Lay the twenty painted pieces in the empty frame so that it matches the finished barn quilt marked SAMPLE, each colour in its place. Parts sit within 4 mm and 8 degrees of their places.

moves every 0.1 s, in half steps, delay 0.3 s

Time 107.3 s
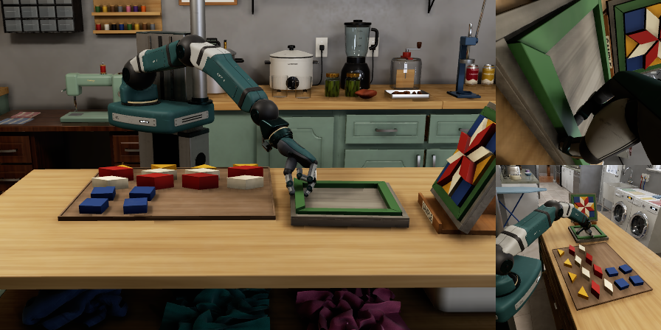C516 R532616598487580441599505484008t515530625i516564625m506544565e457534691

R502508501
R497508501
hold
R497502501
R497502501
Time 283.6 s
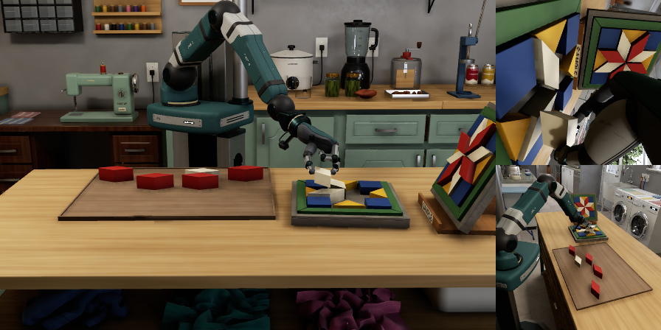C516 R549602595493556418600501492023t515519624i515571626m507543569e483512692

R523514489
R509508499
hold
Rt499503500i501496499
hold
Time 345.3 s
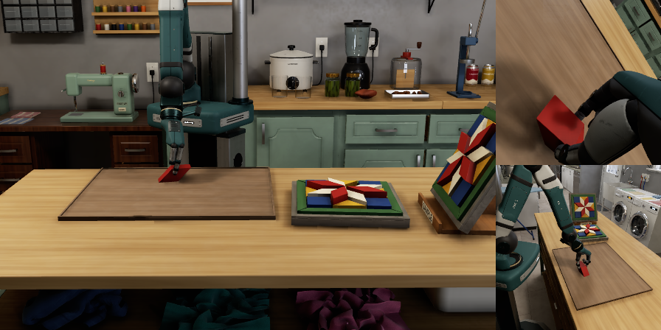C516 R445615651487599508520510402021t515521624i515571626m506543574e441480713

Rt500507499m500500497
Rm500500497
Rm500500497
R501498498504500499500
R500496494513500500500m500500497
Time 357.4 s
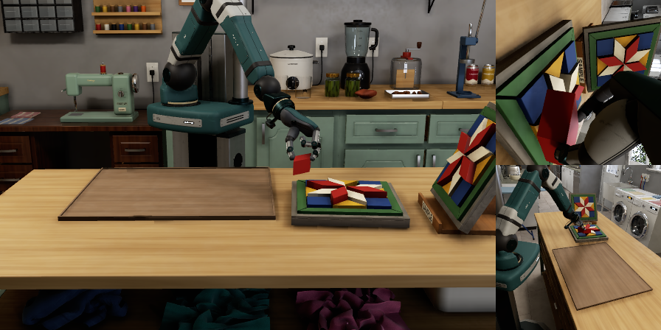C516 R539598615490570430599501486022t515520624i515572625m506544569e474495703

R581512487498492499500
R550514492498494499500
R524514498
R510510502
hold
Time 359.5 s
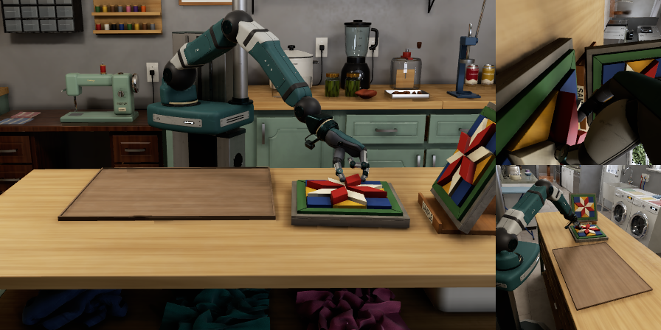C516 R568611609498570429600499496022t515520624i515572625m506544569e492517695

R499502502t500501500i500499500
Rt500499500i500501500
R500498500t501496500i500503500
R500492500t501494500i500505500
R500486500t501494500i500506500m500500502
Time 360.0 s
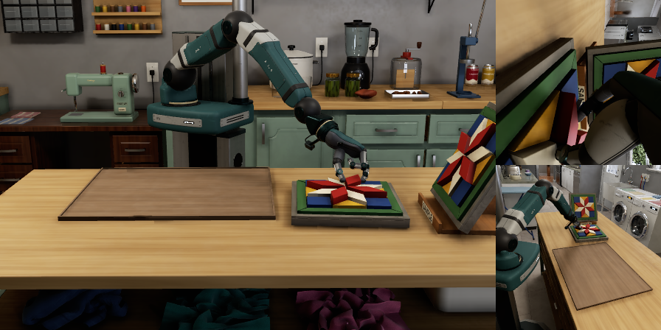C516 R568611609498570429600499496023t514521624i515573625m506544569e492517695

R499480502i500504500m500500504
R500476500t500499500
R500478500m500500503
R500484500
R500490500
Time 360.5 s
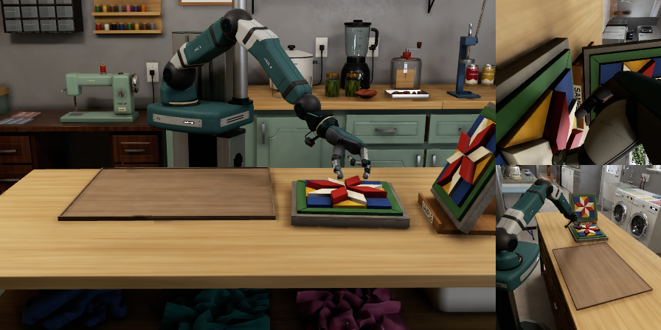C516 R568607609498570429600499496032t515514624i515579625m506544573e491515696

hold
hold
hold
R500490500t500488500i500512500
R500476500i500513500
R498456499t500489500
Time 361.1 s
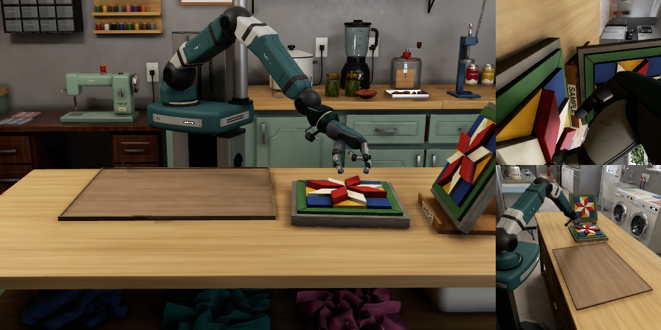C516 R568605609498570429600499496032t515514624i515579625m506544574e490514696

R497440501503502499500
R491424501508506496500
R483416500517514494500
R464414500533530484500
R447420500547546477500
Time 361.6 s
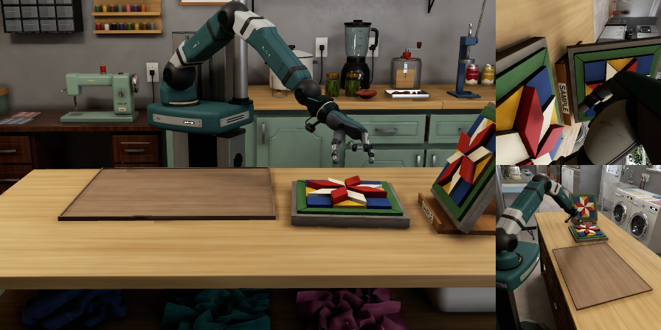C516 R568596609498570429600499495050t515502625i515592625m506544574e488509698

R434444501556558474500
R430468500559564473500
R429486497554566475500
R432496499549562477500
R449498501536550483500
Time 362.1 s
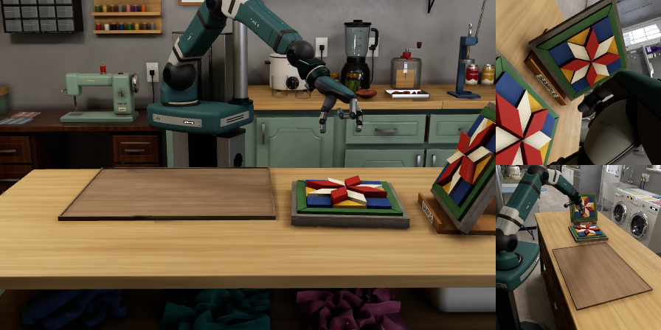C516 R557577611492591459592490461051t515501625i515592625m506544574e479498702

R467498498521532489500
R484500498510516495500
hold
hold
hold
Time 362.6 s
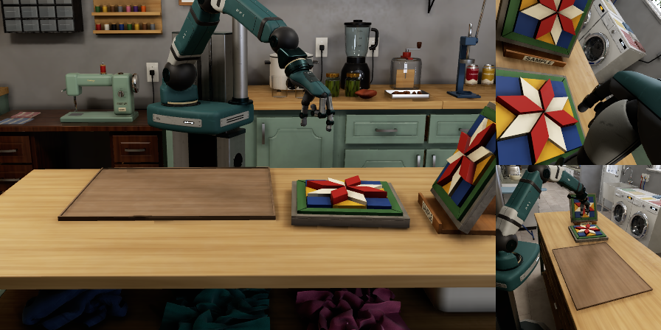C516 R542575612500600498560499420051t515501625i515592625m506544574e473495702

R492490499504506499500
R481484495513514500500
R459492485526532499500
R441508481537548497500
R441538481535548498500
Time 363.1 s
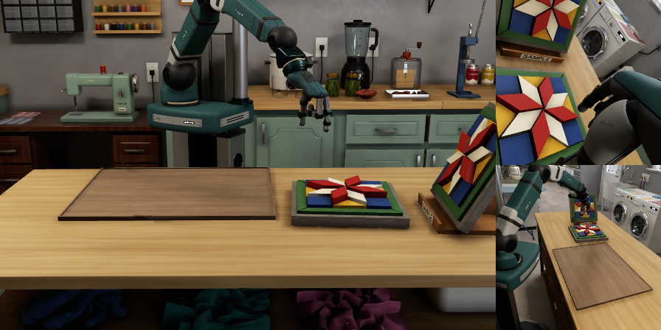C516 R541574612501600503555502417051t515501625i515592625m506544574e472495701

R452566485528538499500
R467578490519528501500
R475578493513520500500
R484572496506510500500
R494566498
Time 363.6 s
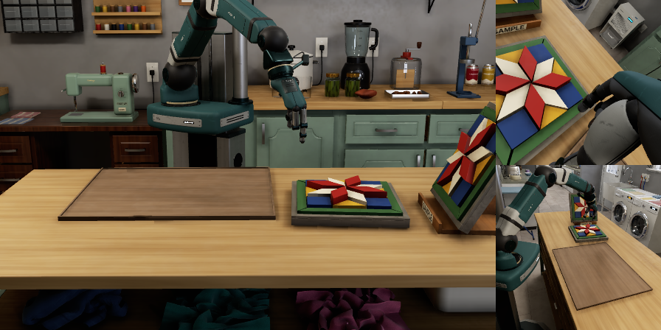C516 R529581609507596528524525406051t515501625i515592625m506544574e471500694

R498564499500500500500
R498562499
R500562500
R502556501
R506540500
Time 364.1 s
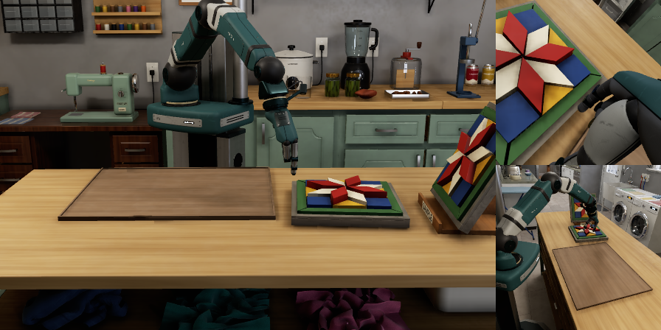C516 R526602608510594533515531406051t515501625i515592625m506544574e473508688

R508522501500498500500
R509508499
hold
R503500499
hold
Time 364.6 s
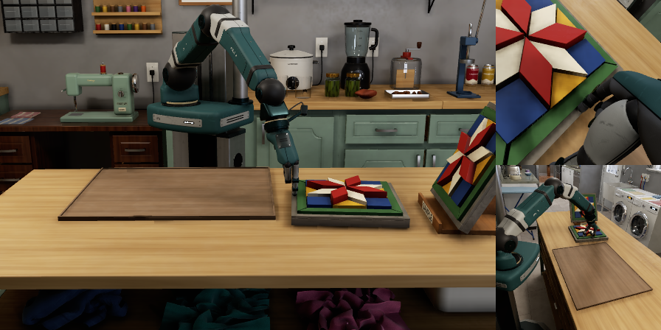C516 R527613608509594533516531406051t515501625i515592625m506544574e475513685

hold
R499494502i501501500
R497486501
R497470501
R497456501
R497440501498498499500
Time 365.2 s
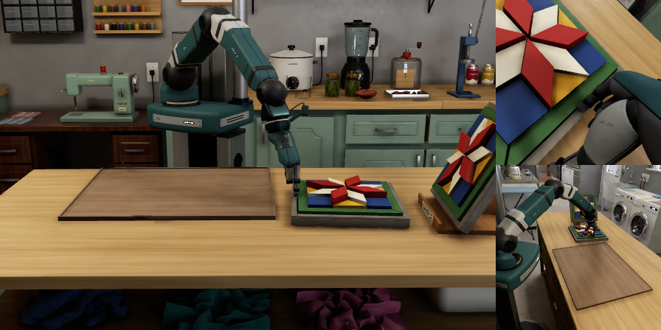C516 R527612608510594533516531406051t515501625i515592625m506544574e475513685

R499428502496494501500
R503420510487484500500
R505420517478472501500
R504436525468460501500
R502456529461456503500
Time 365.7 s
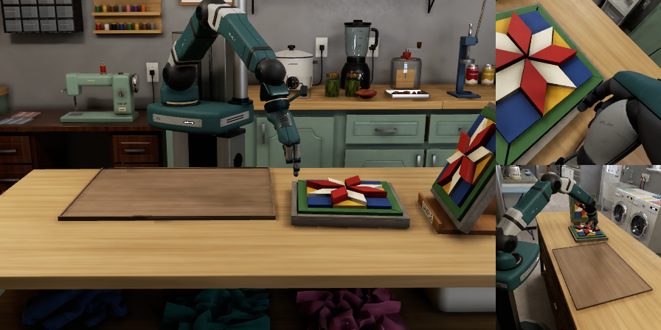C516 R527595609508596528522526406051t515501625i516592625m506544574e472504691

R502478524466464505500
R502494518479476505500
R502502507490488503500
hold
hold
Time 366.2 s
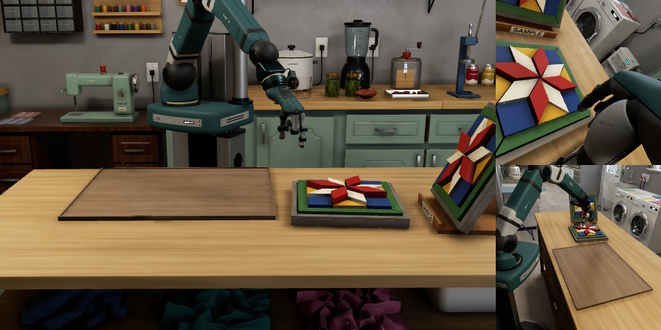C516 R527585613501600503550502413051t515501625i516592625m506544574e468493702

hold
hold
hold
hold
hold
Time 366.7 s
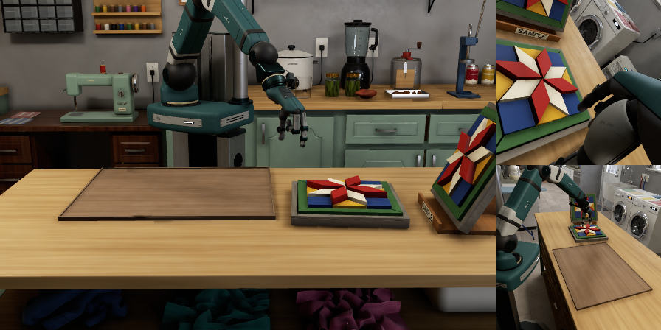C516 R528585614500600500553500415051t515501625i516592625m506544574e468492703

hold
hold
hold
hold
hold
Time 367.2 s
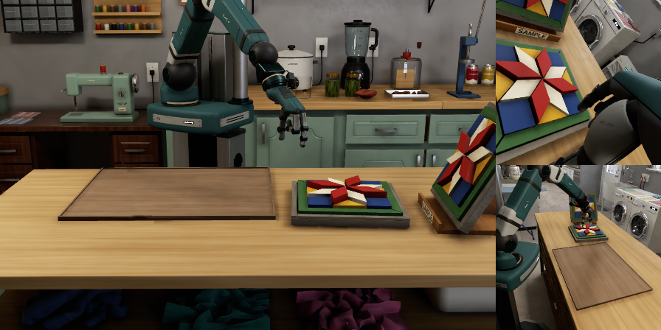C516 R528585614500600500553500415051t515501625i516592625m506544574e468492703

done
